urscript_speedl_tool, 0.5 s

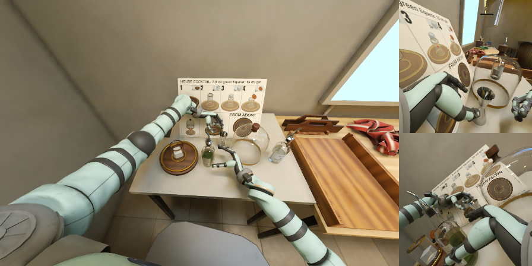R 66 483 303, -93 12 34, 35 0 94, 81, tips 13 -10 104, 18 88 105, 3 89 105. L 79 476 451, 42 64 -64, -84 1 -55, 27, tips 13 -12 105, 12 -66 105, 5 -37 62. Base. Head 13 43. Camera 564, -2 74 67, 100 2 0

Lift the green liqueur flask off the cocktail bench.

speedl(in_tool([-0.001, 0.000, 0.108, 0.00, -0.01, 0.00]), a=5) # right
rq_move(1) # right
set_thumb([0.000, 0.000, 0.000]) # right
set_index([0.000, 0.000, 0.000]) # right
set_middle([0.000, 0.000, 0.000]) # right
speedl(in_tool([-0.001, 0.000, 0.001, 0.00, 0.00, 0.00]), a=5) # left
rq_move(170) # left
set_thumb([0.000, 0.000, 0.000]) # left
set_index([0.000, 0.000, 0.000]) # left
set_middle([0.000, 0.000, 0.000]) # left
set_base([0.000, 0.000, 0.000])
set_head([0.00, 0.00])
